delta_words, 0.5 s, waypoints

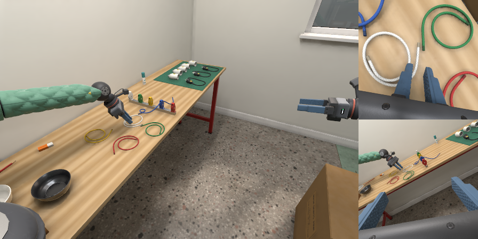R 453 340 577, -82 20 54, 58 24 78, 110. L -262 554 779, 46 87 15, 31 0 -95, 20. Camera 1406, 0 58 82, 100 0 0

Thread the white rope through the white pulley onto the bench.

R right 0 tipaway 0 L right 10 down 32 cw 4 close 5
